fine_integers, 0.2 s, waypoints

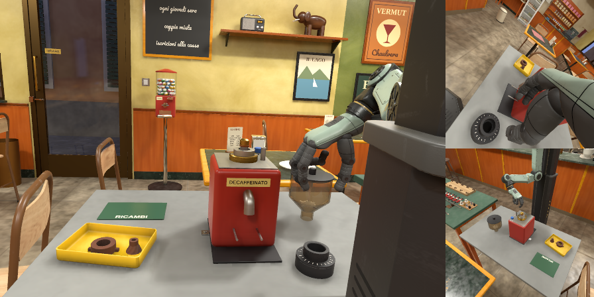R 352 60 209, 1 1 -100, -9 100 1, 59, tips 19 17 148, 31 95 150, 8 95 150, -14 49 79. Camera -325 216 418, 97 11 -21, 12 -99 5
35240,5988,20922,-1423,31257,141,5919,1935,1683,14829,3070,9543,15000,771,9479,14968,-1363,4862,7934

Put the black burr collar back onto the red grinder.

34248,5704,16688,-4841,31048,-11,5903,1941,1662,14829,3051,9517,15004,768,9405,14972,-1365,4861,7945
